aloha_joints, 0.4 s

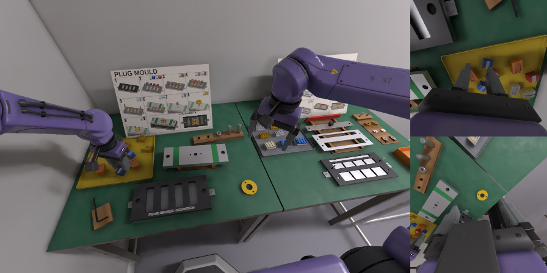R joints 151 58 44 118 87 104 -126, 420 -255 221, 0 0 -100, -65 -76 0, 94. L joints 144 6 6 104 -1 -48 1, 503 238 70, 0 0 -100, 38 92 0, 36. Torso joints 681. Base. Camera 127 -13 596, 66 -11 -74, -17 -99 0
[2.509, 0.111, 0.098, 1.812, -0.011, -0.833, 0.014, 0.38, 2.644, 1.009, 0.768, 2.063, 1.518, 1.813, -2.192, 1.00, 0.681, 0.000, 0.000, 0.000]

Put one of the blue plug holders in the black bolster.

[2.264, 0.156, 0.205, 1.401, -0.045, -1.064, -0.222, 0.38, 2.646, 1.011, 0.768, 2.066, 1.517, 1.814, -2.191, 1.00, 0.681, 0.000, 0.000, 0.000]
